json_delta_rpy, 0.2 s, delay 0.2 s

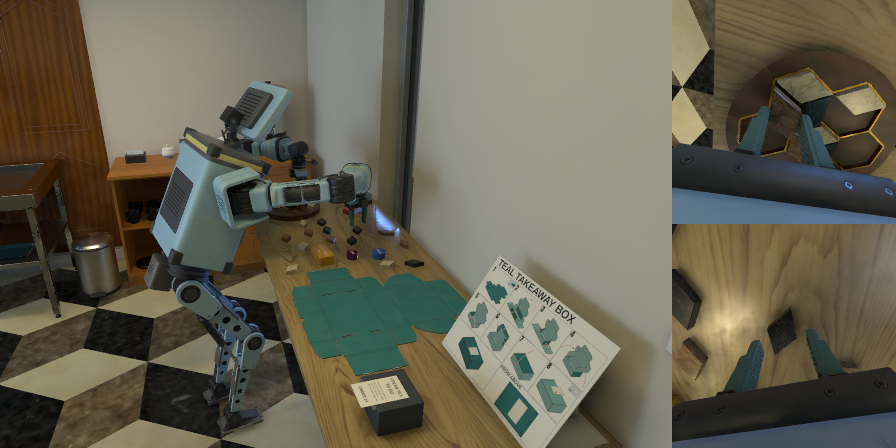R 559 -214 48, 0 0 -100, 100 5 0, 52. L 490 193 69, 0 1 -100, -23 -97 0, 35. Base. Camera -517 -1827 880, 47 79 -40, 86 -51 0

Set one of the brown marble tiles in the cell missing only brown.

{"right": {"position": {"x": -2.0, "y": 0.8, "z": -13.0}, "rotation": {"roll": 0.0, "pitch": 0.0, "yaw": -0.5}}, "left": {"position": {"x": -0.8, "y": -1.0, "z": -9.2}, "rotation": {"roll": 0.0, "pitch": 0.0, "yaw": 0.4}, "grip": 0.23}}
